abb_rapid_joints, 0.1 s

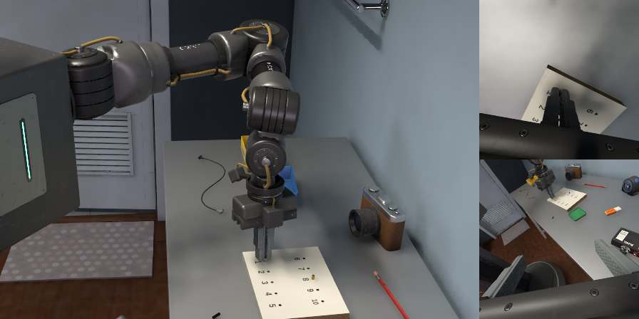R joints 73 40 -57 103 -67 31 -115, 483 -92 987, -22 83 -51, 98 19 -11, 110. L joints 92 74 -102 133 -79 -8 116, 351 416 812, 5 -3 -100, 54 84 0, 4. Torso joints 649. Camera 860 -487 1533, -48 75 -45, 84 55 3
T_ROB_R: MoveAbsJ [72.7,40.0,-57.3,103.4,-67.0,30.9,-115.4], vmax, fine, tool0;
T_ROB_R: g_MoveTo 110.0;
T_ROB_L: MoveAbsJ [91.9,73.5,-102.0,133.5,-79.3,-8.0,116.5], vmax, fine, tool0;
T_ROB_L: g_MoveTo 3.7;
Set_torso [648.6];

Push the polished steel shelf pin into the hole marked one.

T_ROB_R: MoveAbsJ [72.7,39.9,-57.4,103.3,-67.0,30.8,-115.5], vmax, fine, tool0;
T_ROB_L: MoveAbsJ [91.6,73.4,-102.2,133.3,-79.0,-8.3,116.3], vmax, fine, tool0;
T_ROB_L: g_MoveTo 35.7;
